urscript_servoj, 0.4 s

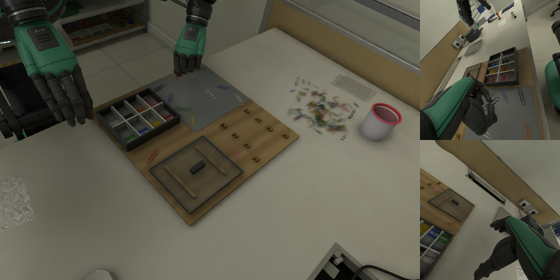R joints 115 28 -85 125 -112 97 -86, 430 9 207, 0 0 -100, 100 0 0, 96, tips 15 -12 123, 21 106 124, 4 106 125, -13 107 122, -28 104 102. L joints -34 55 51 132 97 -74 -42, 353 333 84, 2 -2 -100, -59 81 -3, 0, tips 18 -34 107, 19 -55 108, 7 -44 66, -10 -40 59, -21 -40 53. Torso joints 162. Camera 892 -104 609, -43 49 -75, 64 76 13
servoj([2.0100, 0.4948, -1.4777, 2.1840, -1.9574, 1.6911, -1.4939]) # right
rq_move(0) # right
set_thumb([0.015, -0.012, 0.123]) # right
set_index([0.021, 0.106, 0.124]) # right
set_middle([0.004, 0.106, 0.125]) # right
set_ring([-0.013, 0.107, 0.122]) # right
set_little([-0.028, 0.104, 0.102]) # right
servoj([-0.5987, 0.9641, 0.8980, 2.3000, 1.6930, -1.2858, -0.7298]) # left
rq_move(254) # left
set_thumb([0.018, -0.034, 0.107]) # left
set_index([0.019, -0.055, 0.108]) # left
set_middle([0.007, -0.044, 0.066]) # left
set_ring([-0.010, -0.040, 0.059]) # left
set_little([-0.021, -0.040, 0.053]) # left
set_torso([0.162])

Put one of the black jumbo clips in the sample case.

servoj([2.0120, 0.4953, -1.4753, 2.1841, -1.9554, 1.6923, -1.4947]) # right
servoj([-0.4733, 1.2890, 0.6562, 2.3767, 1.8007, -1.1306, -0.7088]) # left
rq_move(255) # left
set_thumb([0.018, -0.040, 0.103]) # left
set_index([0.020, -0.048, 0.105]) # left
set_middle([0.007, -0.045, 0.063]) # left
set_ring([-0.010, -0.041, 0.057]) # left
set_little([-0.021, -0.041, 0.052]) # left
